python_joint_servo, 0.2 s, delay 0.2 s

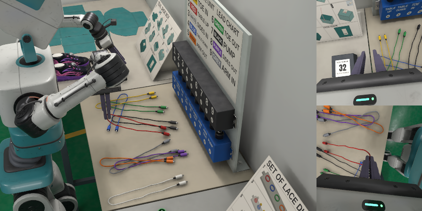R joints 122 10 -110 114 -64 69 8, 318 -10 995, 0 -4 -100, -100 8 -1, 3. L joints 57 83 -47 126 73 -78 41, 464 361 1021, 50 -1 -86, -2 -100 0, 27. Torso joints 381. Base. Camera 144 -1413 2047, 22 78 -58, 96 -28 -2
right.servo_j([2.132, 0.182, -1.913, 1.997, -1.124, 1.211, 0.133])
right.gripper.move(0.003)
left.servo_j([0.996, 1.443, -0.817, 2.200, 1.281, -1.358, 0.724])
left.gripper.move(0.027)
torso.move(0.381)
base.move(0.000, 0.000, 0.000)

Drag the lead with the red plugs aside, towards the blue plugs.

right.servo_j([2.052, 0.100, -2.017, 2.141, -1.326, 1.011, 0.387])
right.gripper.move(0.000)
left.servo_j([0.995, 1.444, -0.817, 2.200, 1.280, -1.356, 0.724])
